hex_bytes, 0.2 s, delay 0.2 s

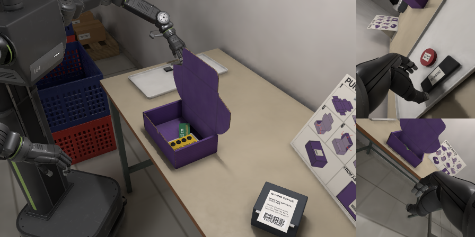R -354 653 640, 9 100 3, 91 -9 39, 26, tips 13 20 104, 18 59 106, 4 58 105, -11 59 102, -23 61 92. L -19 751 1482, 23 97 7, -48 5 88, 58, tips 13 -4 104, 18 -74 105, 3 -75 105, -11 -74 103, -23 -77 91. Base. Camera 802, -2 60 80, 100 3 0

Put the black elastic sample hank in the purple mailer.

8037FB7FE800800800AD48008008008008008008008008008008008008008008008127FD84680080080071E7FE7D88008008108008007EF800800800800800800800800800800
